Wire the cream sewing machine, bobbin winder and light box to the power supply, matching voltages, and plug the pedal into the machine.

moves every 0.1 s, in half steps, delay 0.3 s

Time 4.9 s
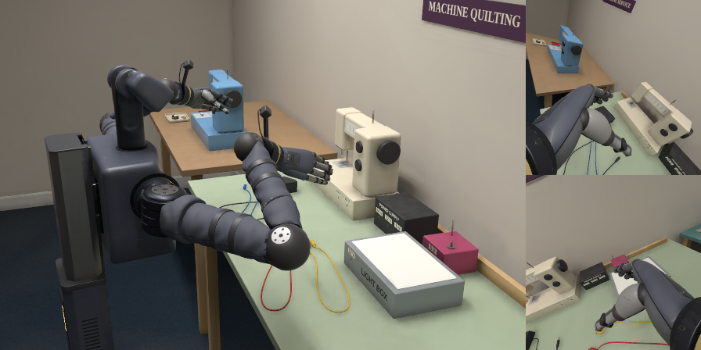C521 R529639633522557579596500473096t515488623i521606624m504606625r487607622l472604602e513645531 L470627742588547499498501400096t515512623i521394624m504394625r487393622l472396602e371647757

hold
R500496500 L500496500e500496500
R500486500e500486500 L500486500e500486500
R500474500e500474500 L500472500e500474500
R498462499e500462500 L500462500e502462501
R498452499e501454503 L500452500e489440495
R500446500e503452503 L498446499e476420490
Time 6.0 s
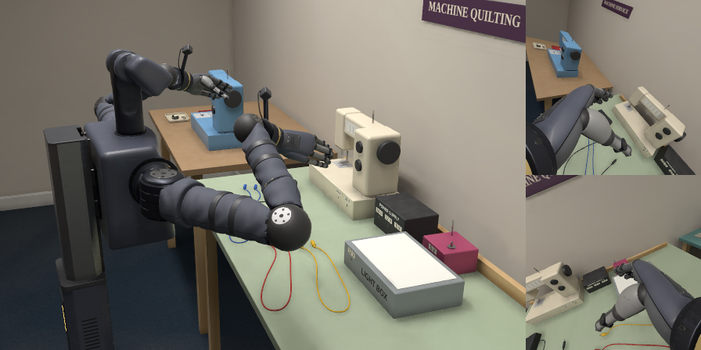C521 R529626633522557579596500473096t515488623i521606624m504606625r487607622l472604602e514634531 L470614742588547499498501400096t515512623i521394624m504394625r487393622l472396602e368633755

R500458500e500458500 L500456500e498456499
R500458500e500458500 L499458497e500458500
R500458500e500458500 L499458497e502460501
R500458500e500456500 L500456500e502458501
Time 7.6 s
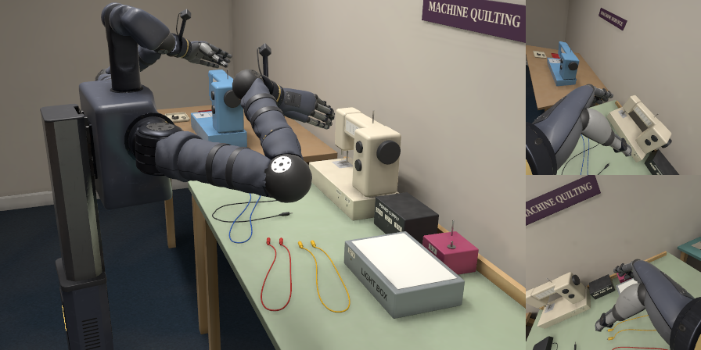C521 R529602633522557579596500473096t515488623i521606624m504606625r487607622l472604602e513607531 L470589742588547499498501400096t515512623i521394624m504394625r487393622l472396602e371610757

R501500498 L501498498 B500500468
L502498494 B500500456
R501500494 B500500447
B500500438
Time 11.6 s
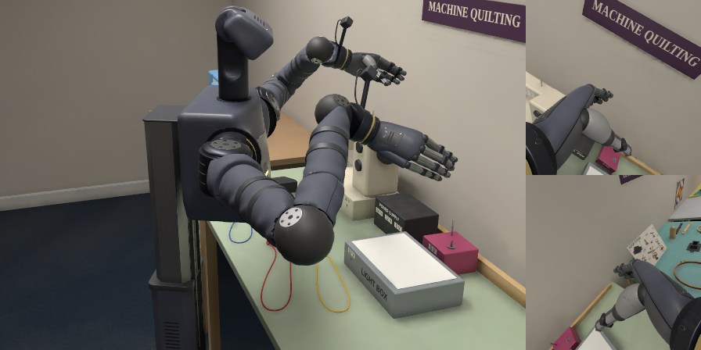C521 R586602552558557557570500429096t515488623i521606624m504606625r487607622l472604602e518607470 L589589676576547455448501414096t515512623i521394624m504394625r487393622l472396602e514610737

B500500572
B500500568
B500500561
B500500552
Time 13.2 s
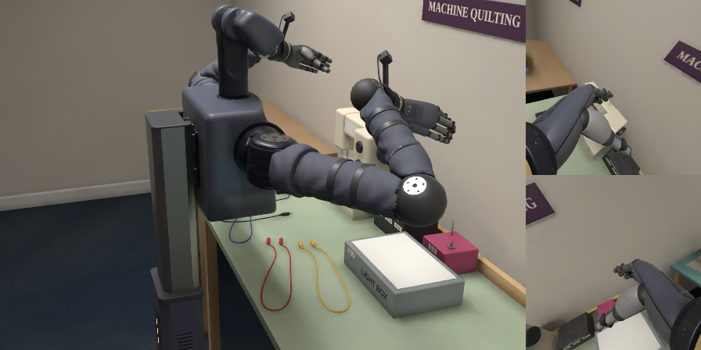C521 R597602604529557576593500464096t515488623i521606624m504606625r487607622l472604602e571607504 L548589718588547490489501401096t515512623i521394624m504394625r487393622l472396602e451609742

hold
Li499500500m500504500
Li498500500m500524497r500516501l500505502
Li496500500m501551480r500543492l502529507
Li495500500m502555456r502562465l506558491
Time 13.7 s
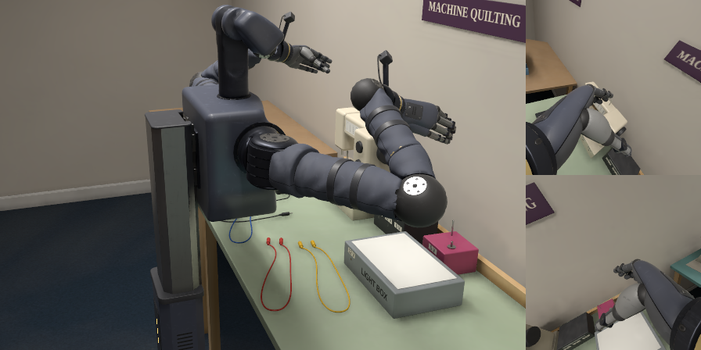C521 R597602604529557576593500464096t515488623i521606624m504606625r487607622l472604602e571607504 L548589718588547490488501401096t515512623i521394624m504395625r487393622l472396602e452610742

Lm502535456r503548448l507559463
Lm501513473l505533455
Ll501507466
Lm500501495l500500489
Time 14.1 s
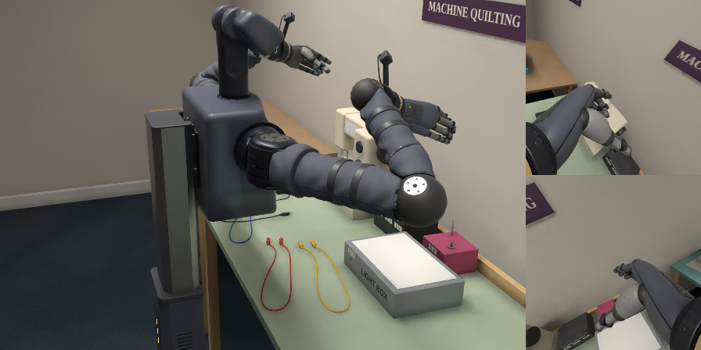C521 R597602604529557576593500464096t515488623i521606624m504606625r487607622l472604602e571607504 L548589718588547490488501401074t515512623i516395624m505451594r488449601l475442604e452610742

Lt500498501i500502501r500500495l500500495
L496510509498498504500t500490501i500510501
L491524522494494508500t500488501i500507501
L485544539489488515500t500487501i500511498
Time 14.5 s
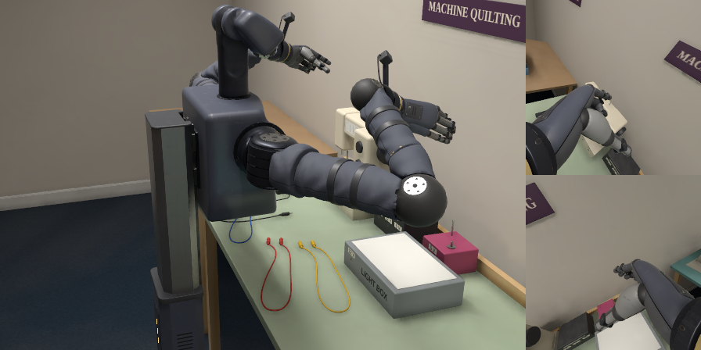C521 R597602604529557576593500464096t515488623i521606624m504606625r487607622l472604602e571607504 L548589718588547490489501401071t515512623i515396624m506457576r490460570l479461562e452610742

L478564556487484521500i500511491e515574491
L470578565484482523500i500512487e487566484
L462584569483480525500t500499497i501511484e463550480
L457586566484478523500t500495493i501510490e454544476
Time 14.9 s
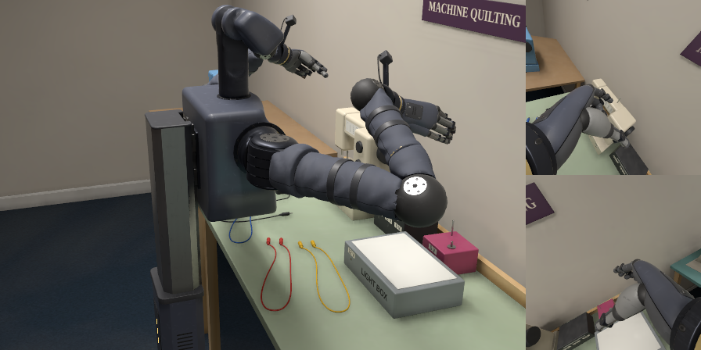C521 R597602604529557576593500464096t515488623i521606624m504606625r487607622l472604602e571607504 L546597724584554493495495400051t515498627i515409625m506457574r490460566l478461560e456620742

L453586565484478522500t500490486i501510495e449538472
L450586561485476520500t500489484i501510499e445534470
L447586558486476518500t501490488i501505500e449534467
L444588554487474516500t501491494i501505500e446530464
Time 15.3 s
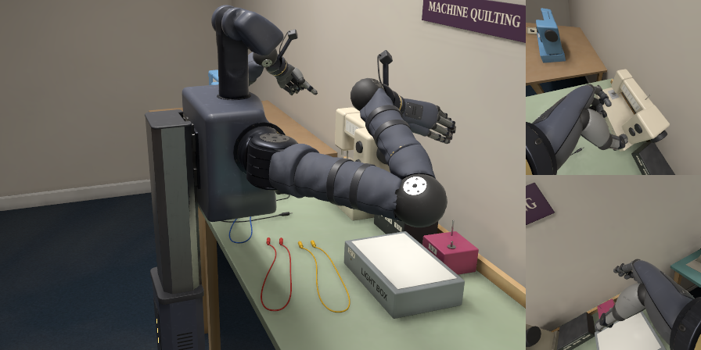C521 R597601604529557576593500464096t515488623i521606624m504606625r487607622l472604602e571607504 L537616739574567496511482402037t516493621i516425608m506457574r490460566l478461560e451633738

L443588552490472513500t501490498e449530461
L442588549491472511500t500496499i500502499e459536459
L440590548491472511500t500494498i501508497m500500498r500499498l501500498e466538457
L439590546493468510500t501500500i500501500m500499500r500499500l501500500e469534456
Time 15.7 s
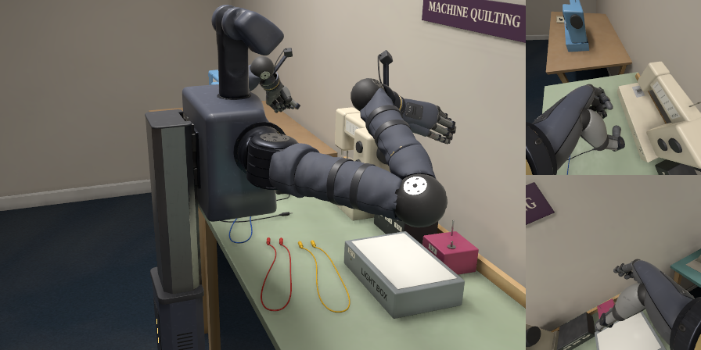C521 R597602604529557576593500464096t515488623i521606624m504606625r487607622l472604602e571607504 L523637754565576503534475410018t517478607i518433608m506457574r490460566l478461560e436643728

L441592542495466511500t501497500m500500501e470528459
L442592540498466510500t501498500i500501500m500500501r500500501e474522463
L442592538500464511500t501489496i502510495m500500497r500500498l500500498e479520467
L443594537500460511500t500499500i500499500m501500500r500501500l499500500e485518474
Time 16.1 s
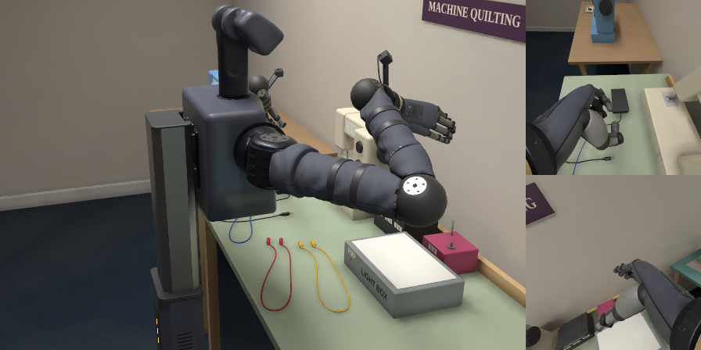C521 R597602604529557576593500464096t515488623i521606624m504606625r487607622l472604602e571607504 L511655763558581511553473420013t517474606i518437607m506456573r490459565l479461559e430649721

L445596537502458512500m500500501e493516480
L446598536503456512500i498493503l500500501e505518487
L449598533504456515500e515520496
L456592531506456516500e531530498
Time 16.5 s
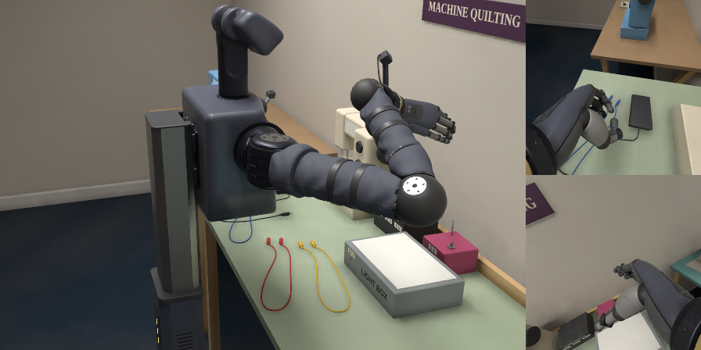C521 R597602604529557576593500464096t515488623i521606624m504606625r487607622l472604602e571607504 L498676772546585525575477438006t518469605i519439606m507457573r490460565l478461559e426654713

L462584527504458515500e542534498
L469578522504460515500
L474572521504464517500
L480558517501470513500
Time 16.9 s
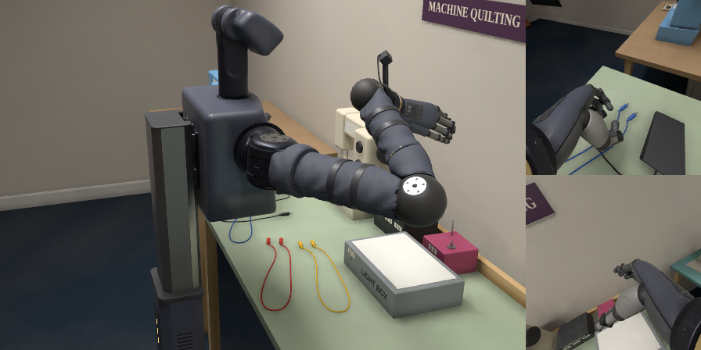C521 R597602604529557576593500464096t515488623i521606624m504606625r487607622l472604602e571607504 L487697780526588541593488466011t518472606i517435607m506457574r490460566l479461559e429659711

L486542512501478509500
L493522506
L497506501502496501500
hold
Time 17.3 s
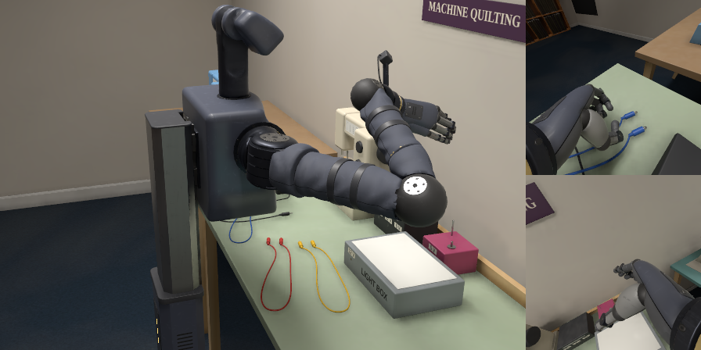C521 R597602604529557576593500464096t515488623i521606624m504606625r487607622l472604602e571607504 L481712785504589546600500491011t518472606i517435607m506457574r490460566l479461559e441665712

hold
L498506514
L499514528
L500518535e516492518
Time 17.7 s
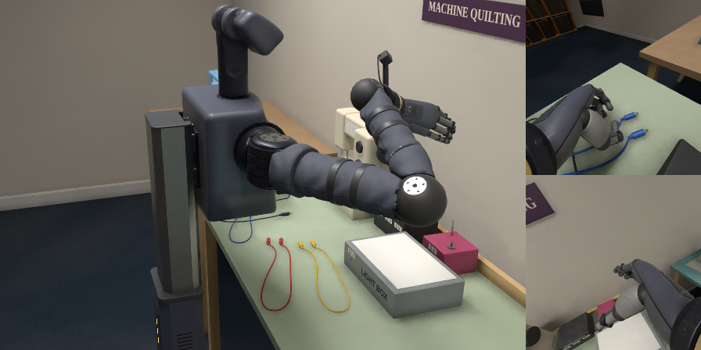C521 R597602604529557576593500464096t515488623i521606624m504606625r487607622l472604602e571607504 L480713785503588547600500493011t518472606i517435607m506457574r490460566l479461559e442666712

L498520536
L496522524
L495524511
L494520504
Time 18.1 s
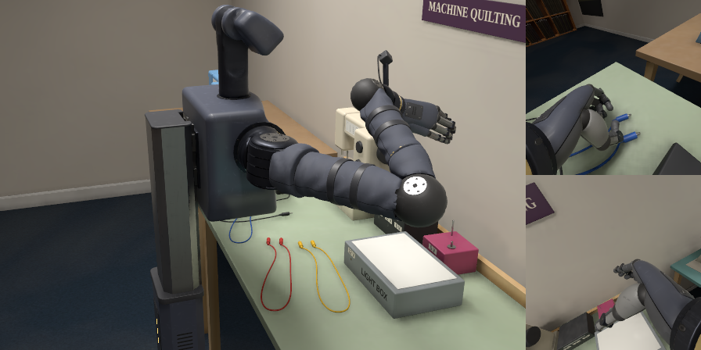C521 R597602604529557576593500464096t515488623i521606624m504606625r487607622l472604602e571607504 L480717792503588547600500493011t518472606i517435607m506457574r490460566l479461559e445665715

L490514502
L489514500
L489518500
L489518500
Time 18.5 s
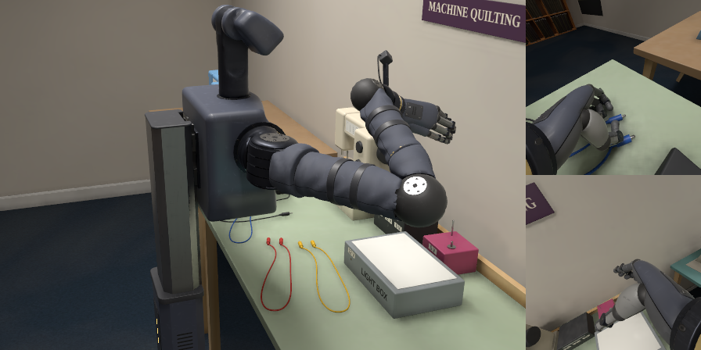C521 R597602603529557576593500464096t515488623i521606624m504606625r487607622l472604602e571607504 L479720794503588547600500493011t518472606i517435607m506457574r490460566l479461559e447666715

L490512502499498502500
Lt499500501
hold
Li499498501
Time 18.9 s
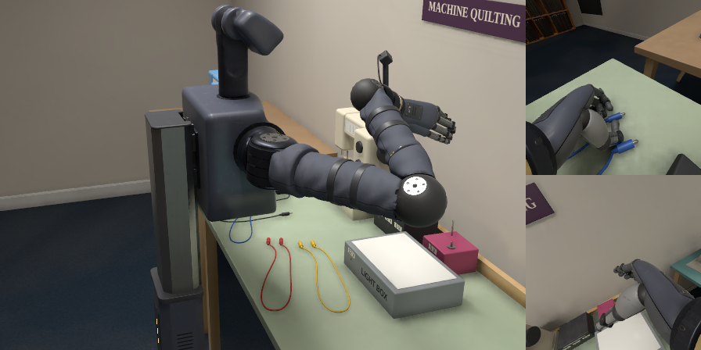C521 R597602603529557576593500464096t515488623i521606624m504606625r487607622l472604602e571607504 L477722794503588547600500493011t518472606i518435607m506457574r490460566l479461559e446666714

Lt498500501i499498502
hold
Lt499496501i500502502
L496506500t499495500i500504501
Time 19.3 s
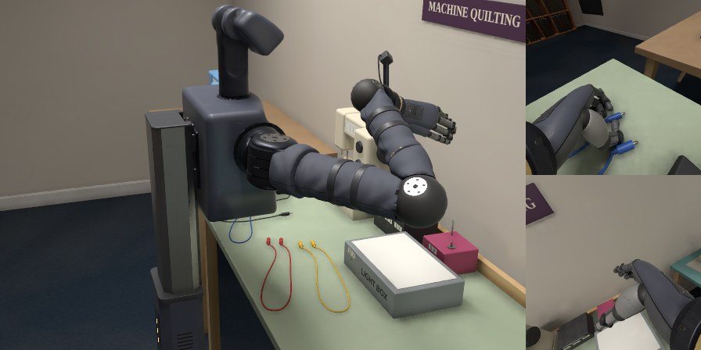C521 R597602603529557577593500464096t515488623i521606624m504606625r487607622l472604602e571607504 L477722794503588547600500494011t518472606i518435607m506457574r490460566l479461559e446666714

L497504501i500505500
L500502500i501505500
L500502500t500498500i501505500
Li501505500
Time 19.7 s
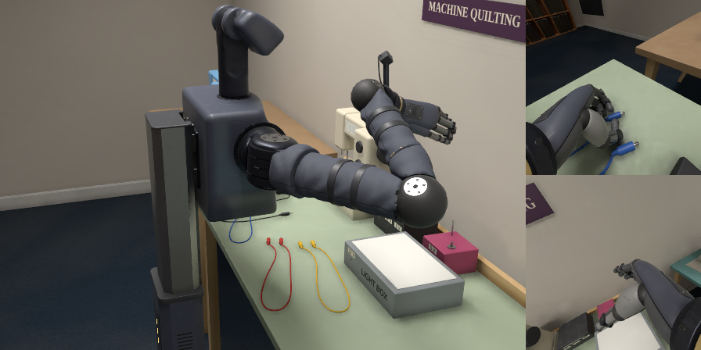C521 R597602603529557577593500464096t515488623i521606624m504606625r487607622l472604602e571607504 L476722794502588547600500494005t518468606i518438608m506457574r490460566l479461559e446666714

Lt500500501i500501500
Lt500495497i501506496m500500499r500499499l500500499
Lt501488493i502512492m500500497r500500497l501500497
Lt502485491i503514491
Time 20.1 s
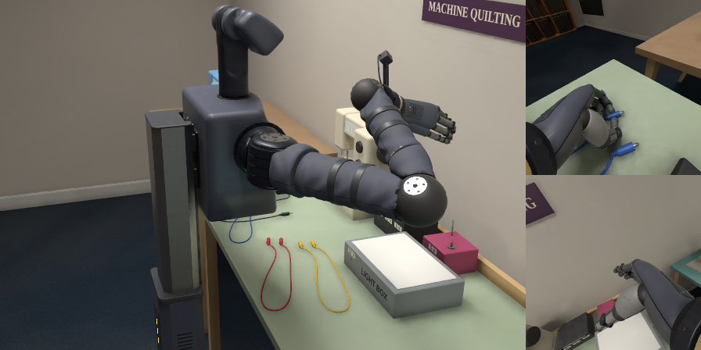C521 R597602604529557576593500464096t515488623i521606624m504606625r487607622l472604602e571607504 L476722794503588547600500494002t518467606i519442608m506457574r490460566l479461559e445666714

Lt501491495i502509495m500500497r500500497l501499497
Lt500494497i501507496m500500497r500500497l501499497
Lt500495498i501506497m500500497
Lm500500497r500500497l500500498
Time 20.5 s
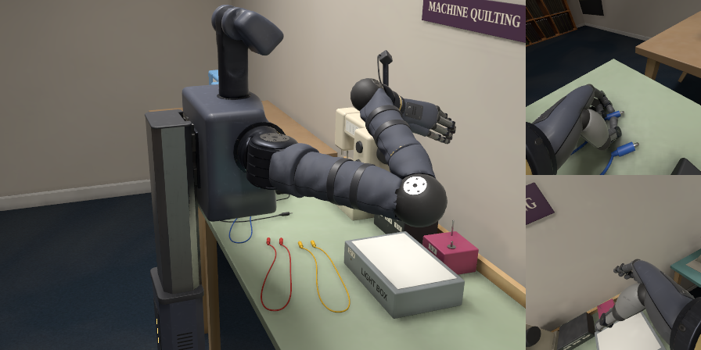C521 R597602604529557576593500464096t515488623i521606624m504606625r487607622l472604602e571607504 L476722794503588547600500494000t518465605i519443607m506457572r491460563l479461557e445666714

Lm500500497r500500497l500500498
L500498500t501495497m500500497l500500498
L500486500
L500472500500502500500t501492497i502509497m500500497r499499498l500499499
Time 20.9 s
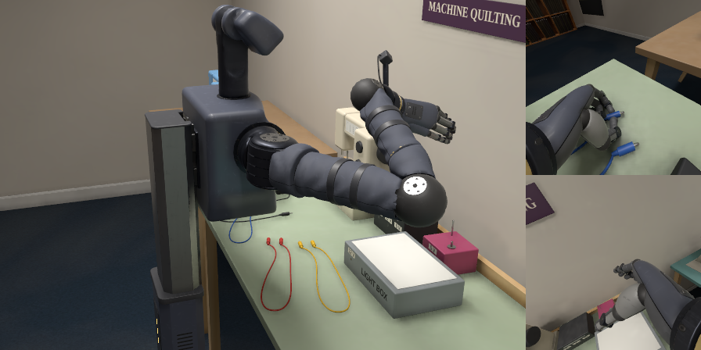C521 R597602604529557576593500464096t515488623i521606624m504606625r487607622l472604602e571607504 L476722794503588547600500494000t518465605i519443607m506456568r491460560l479460554e446666714

L503464497502510501500
L508462492504520500500
L518462484507534499500i501508495m500499499r500498499l500499499e445476492
L531462472507548499500e434470487
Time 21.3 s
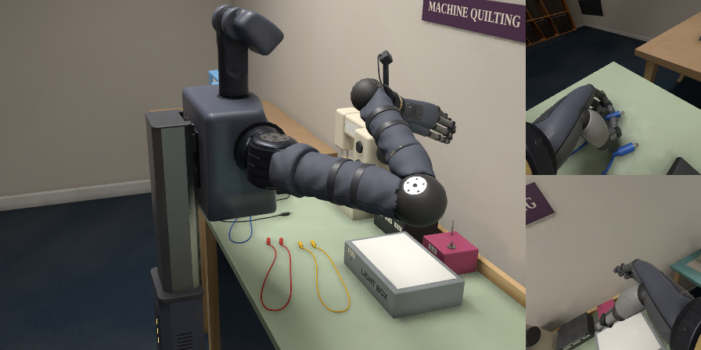C521 R597602604529557576593500464096t515488623i521606624m504606625r487607622l472604602e571607504 L476718794503588547600500492000t518465606i519444608m506456564r490460557l479460552e444665714

L552464455508558497500e436472482
L569468440506560496500e447476482
L579472432506554496500e463480489
L584478429503550497500t502489494i500510494r500499500e479486498
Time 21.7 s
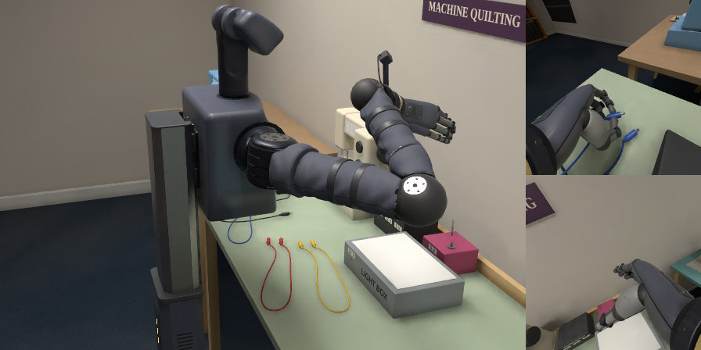C521 R597602604529557576593500464096t515488623i521606624m504606625r487607622l472604602e571607504 L482710789518586548593501464001t517466606i520444608m506456563r490458556l478458551e434660713

L588484427503546497500t502487493i501512493e494492504
L588488427501540498500t502486492i502513492e507496509
L588492427501538498500t502487493i503512493e519502512
L589494425501536498500t502486492i503513492e527510514
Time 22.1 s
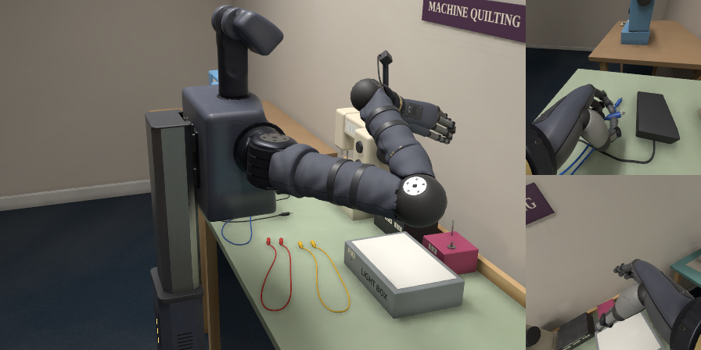C521 R597602603529557576593500464096t515488623i521606624m504606625r487607622l472604602e571607504 L501704774538584540571501430000t518465606i519444608m506455563r490457556l478458551e425656711

L589496425498532499500t502488494i502511493m500499499r499500499e538518514
L590498425497528501500t502490495i502509494e547524511
L590504425497526501500t502488494i501511493e557532505
L589506425499524502500t502491495i497508495e562540498
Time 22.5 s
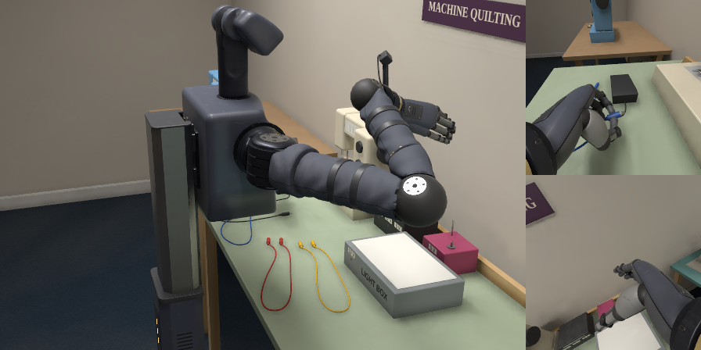C521 R597602604529557576593500464096t515488623i521606624m504606625r487607622l472604602e571607504 L520703757548583528549501413000t518465606i519444608m506455563r490457556l478458551e429657713

L585512428498520504500t502490495i500509495e569544490
L578516433498516506500t501492496i501507496e572546483
L567522444498508506500e568542477
L553526453497502507500
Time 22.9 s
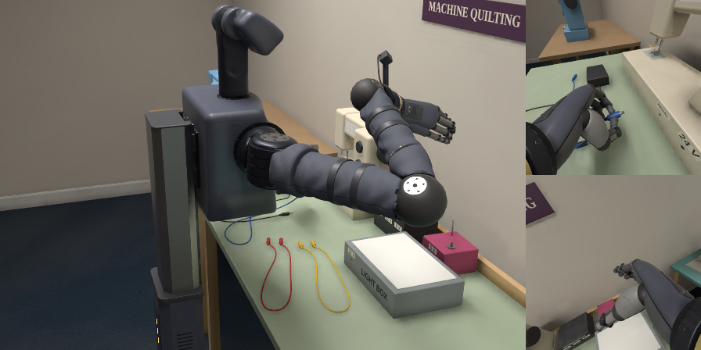C521 R597602604529557576593500464096t515488623i521606624m504606625r487607622l472604602e571607504 L540704740551584518533501405001t518465606i519444608m506455562r490457556l478458551e441664714

L536526467497496507500
L521526481497494507500
L510516491
hold
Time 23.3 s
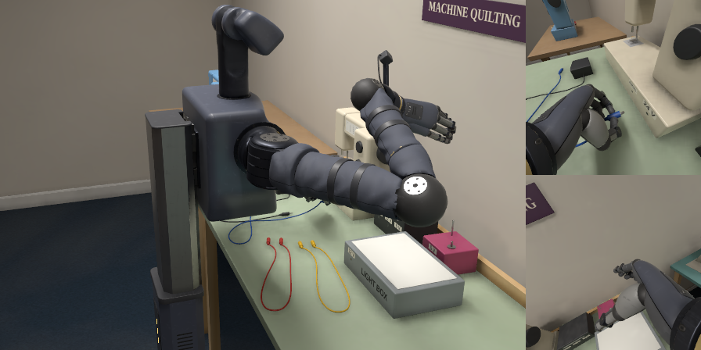C521 R597602604529557576593500464096t515488623i521606624m504606625r487607622l472604602e571607504 L554709727546587515529501404001t518465606i519444608m506455562r490457556l478458551e459675708

L497500501498498499500
hold
L500500500500500500500
L503500499
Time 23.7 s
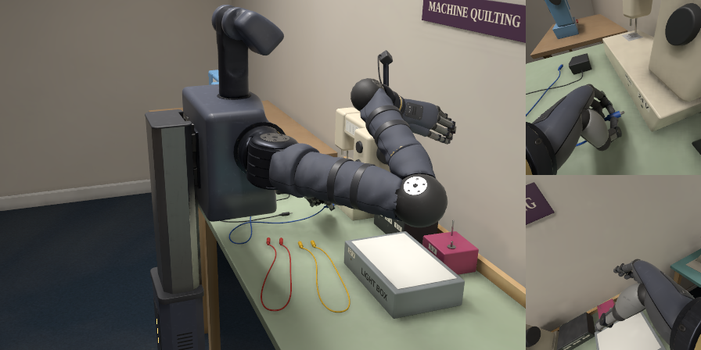C521 R597602604529557576593500464096t515488623i521606624m504606625r487607622l472604602e571607504 L555712726545588515530500405001t518465606i519444608m506455562r490457556l478458551e462676706

L513502505498500504500
L524506510497498507500
L529506513498498510500
L532506511498500510500
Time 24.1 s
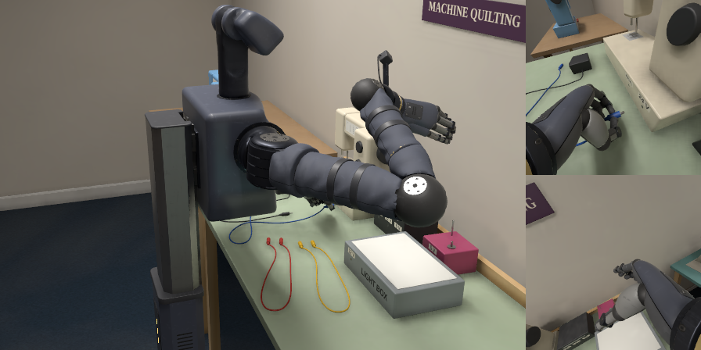C521 R597602604529557576593500464096t515488623i521606624m504606625r487607622l472604602e571607504 L555712726544589514531500405001t518465606i519444608m506455562r490457556l478458551e462676706

L527506509497500507500
L518504508498498504500
L513500505
L509500504
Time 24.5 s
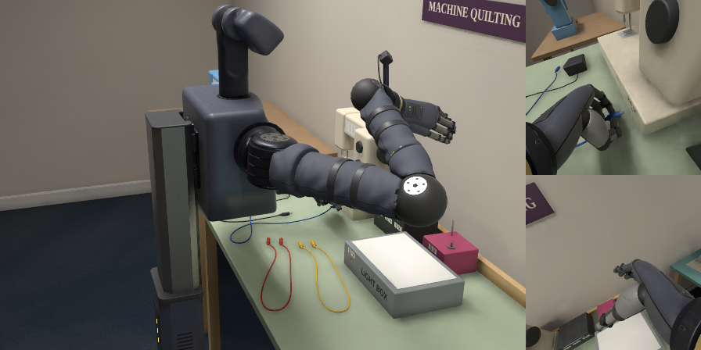C521 R597602604529557576593500464096t515488623i521606624m504606625r487607622l472604602e571607504 L562713729538592513532500405001t518465606i519444608m506455562r490457556l478458551e470677705

L507500503
L508500501e510496507
L508498501
L507498503
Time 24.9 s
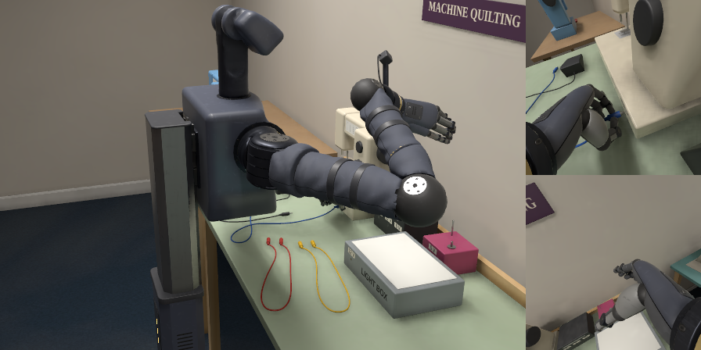C521 R597602604529557576593500464096t515488623i521606624m504606625r487607622l472604602e571607504 L564714730537592513532500405001t518465606i519444608m506455562r490457556l478458551e475677705

L507500503t502490495i502510494m500500501
Lt503488494i503511493
Lt503486493i503513492
Lt503484492i503515491
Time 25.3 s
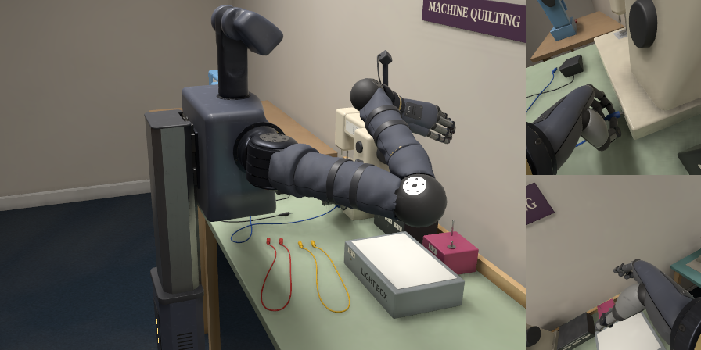C521 R596601604529557576593500464096t515488623i521606624m504606625r487607622l472604602e571607504 L565714730537592513533500405001t517465606i519444608m506455562r490457556l478458551e476677706

Lt504480488i504518487
L510500502499498502500t504477485i505521484
L514500504499496502500t504476485i505522484
L517498505500496500500
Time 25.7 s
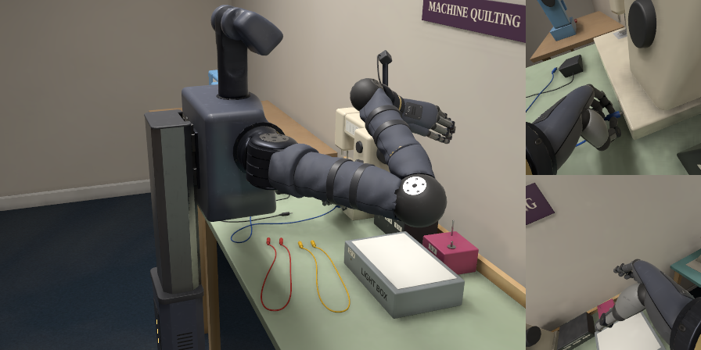C521 R596601604529557576593500464096t515488623i521606624m504606625r487607622l472604602e571607504 L565714730537592513532500405001t517465606i519444608m506455563r490457556l478458551e476677706

L520498504501496498500
L522498505501494498500
L524498504500494500500
L528498505500496500500i506523482
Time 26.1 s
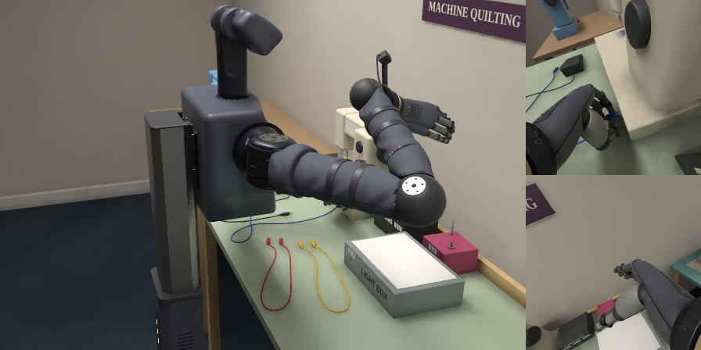C521 R596601603529557577593500464096t515488623i521606624m504606625r487607622l472604602e571607504 L566714731536592514535500406000t515464606i518444608m506455563r490457556l478458551e478677705

L526498505501496498500
hold
L524498504
R510504502
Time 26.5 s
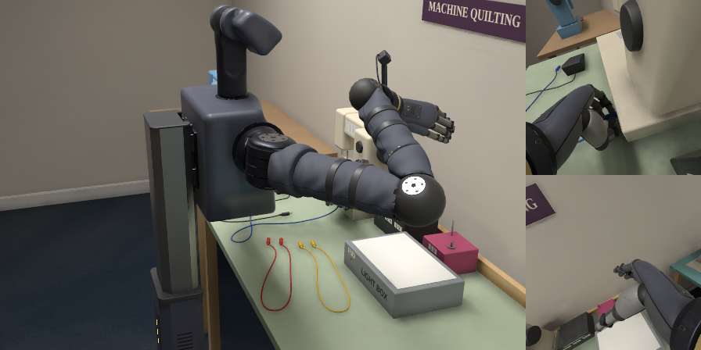C521 R596601603530557577593500464096t515488623i521606624m504606625r487607622l472604602e571607504 L568714731535593515539501408000t514463605i518443608m506455563r490457556l478458551e481677704

hold
hold
L516498504498506499500
L507498503498510499500
L499500502500512500500
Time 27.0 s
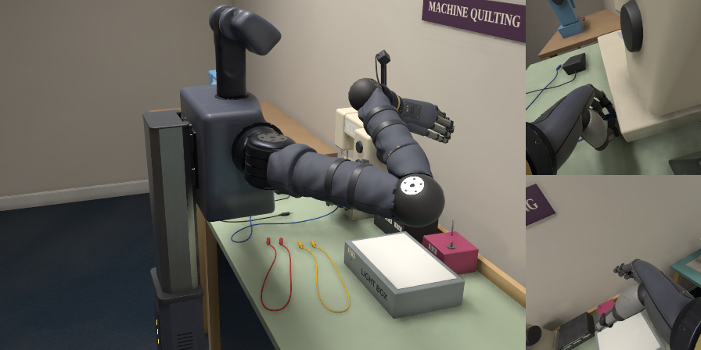C521 R595601603530557577593499464096t515488623i521606624m504606625r487607622l472604602e571607504 L568714731535592516540501408000t513463605i518443608m506455563r490457556l478458551e482678703

L496500500500512500500
L497500501
hold
R499500502 L497500501
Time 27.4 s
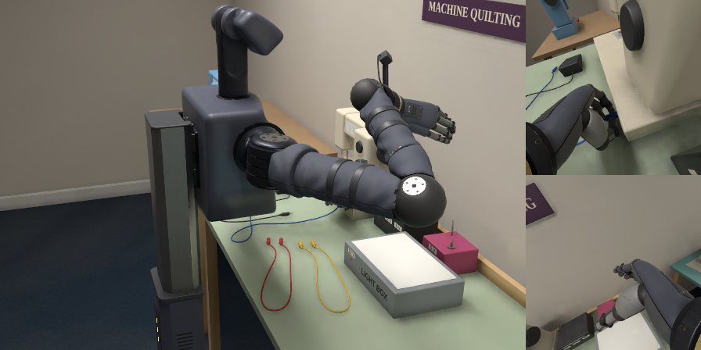C521 R597602603530557576593500464096t515488623i521606624m504606625r487607622l472604602e571607503 L568714731536592513534500406000t515464606i518444608m506455563r490457556l478458551e479677705

hold
L500500500
L506498502t504480487i505520486m500500499
L514498504t503485491i504516490m500500498r500499499l500499499
